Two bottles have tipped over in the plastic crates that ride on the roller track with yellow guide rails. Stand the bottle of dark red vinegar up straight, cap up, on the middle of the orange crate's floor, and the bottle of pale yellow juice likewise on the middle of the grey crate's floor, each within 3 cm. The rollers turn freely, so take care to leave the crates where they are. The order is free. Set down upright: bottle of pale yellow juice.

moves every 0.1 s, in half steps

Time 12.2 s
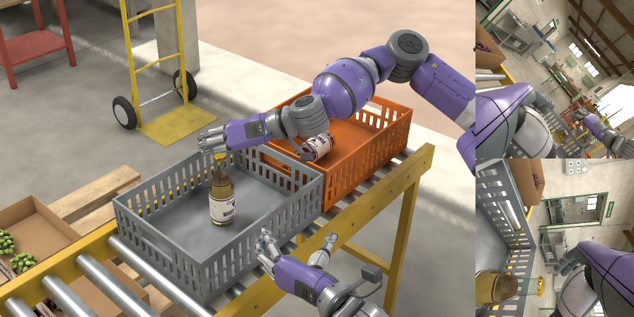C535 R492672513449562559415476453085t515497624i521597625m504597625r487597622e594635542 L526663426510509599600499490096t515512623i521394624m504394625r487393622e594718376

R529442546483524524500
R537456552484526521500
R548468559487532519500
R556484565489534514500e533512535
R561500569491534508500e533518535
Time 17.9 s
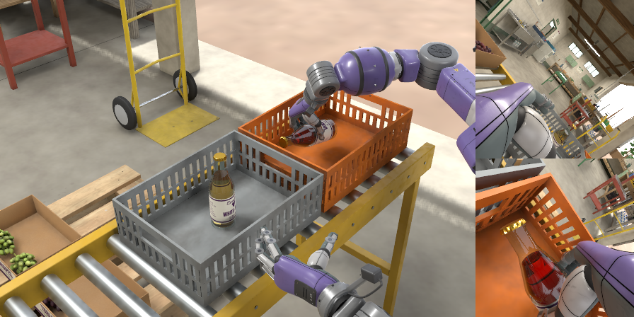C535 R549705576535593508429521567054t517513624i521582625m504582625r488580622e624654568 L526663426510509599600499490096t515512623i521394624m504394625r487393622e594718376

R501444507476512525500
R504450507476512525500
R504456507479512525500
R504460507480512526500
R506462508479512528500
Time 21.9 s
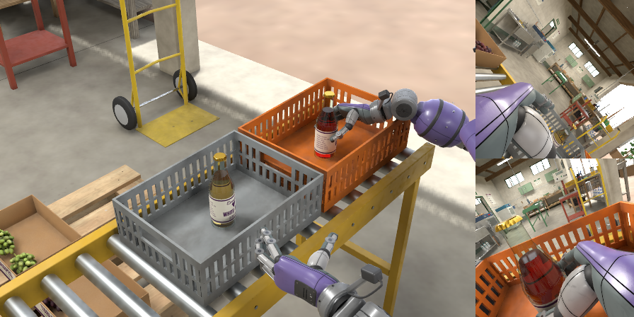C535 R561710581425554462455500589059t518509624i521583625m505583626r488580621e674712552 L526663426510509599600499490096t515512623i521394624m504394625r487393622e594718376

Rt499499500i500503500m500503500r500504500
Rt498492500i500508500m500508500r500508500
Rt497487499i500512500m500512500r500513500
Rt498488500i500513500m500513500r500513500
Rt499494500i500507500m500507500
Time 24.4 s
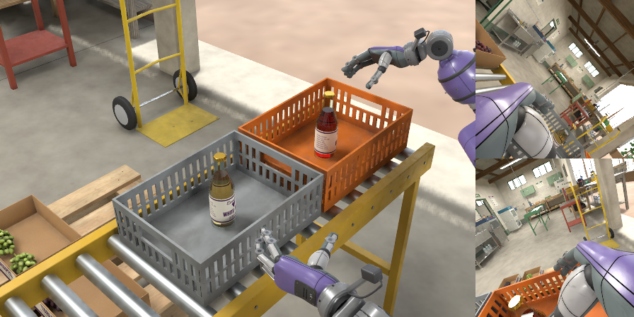C535 R582673593426555462453498588086t515496624i521598626m504597625r488597622e675699560 L526663426510509599600499490096t515512623i521394624m504394625r487393622e594718376

hold
hold
hold
hold
hold
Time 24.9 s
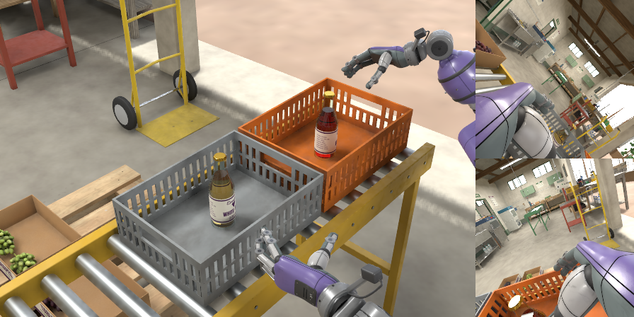C535 R582673593426555462453498588086t515496624i521598626m504597625r488597622e675699560 L526663426510509599600499490096t515512623i521394624m504394625r487393622e594718376

done
